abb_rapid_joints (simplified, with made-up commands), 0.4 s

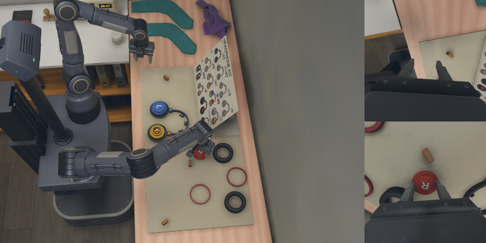R joints 4 59 27 68 -47 69 -20, 593 -117 33, 1 0 -100, -81 59 -1, 54. L joints 25 5 13 113 -24 60 -105, 360 331 143, 0 0 -100, 97 -26 0, 58. Torso joints 459. Base. Camera 441 -787 1706, 4 44 -90, 100 -8 1
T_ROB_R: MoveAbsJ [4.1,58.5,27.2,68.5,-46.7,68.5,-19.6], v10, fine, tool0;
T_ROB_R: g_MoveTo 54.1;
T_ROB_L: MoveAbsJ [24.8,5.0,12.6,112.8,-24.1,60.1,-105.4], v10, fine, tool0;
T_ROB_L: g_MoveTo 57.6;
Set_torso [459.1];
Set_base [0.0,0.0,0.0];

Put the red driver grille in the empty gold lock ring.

T_ROB_R: MoveAbsJ [-2.1,46.6,24.5,88.7,-45.4,59.9,10.2], v300, fine, tool0;
T_ROB_R: g_MoveTo 48.2;
T_ROB_L: MoveAbsJ [24.8,5.1,12.6,112.8,-24.1,60.0,-105.3], v10, fine, tool0;
Set_base [0.1,0.0,0.0];
